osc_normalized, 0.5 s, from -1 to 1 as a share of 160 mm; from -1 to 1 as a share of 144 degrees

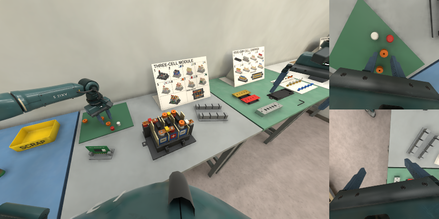R 451 -387 297, -1 -1 -100, 71 70 -1, 110. L 503 377 52, 0 -1 -100, -86 51 -1, 37. Base. Camera 113 9 499, 75 8 -66, 10 -99 0

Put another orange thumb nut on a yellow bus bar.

[0.000, 0.000, 0.000, 0.000, 0.000, 0.000, -1.00, -0.001, 0.001, -0.062, 0.000, 0.000, 0.061, 0.32, 0.000, 0.000, 0.000]
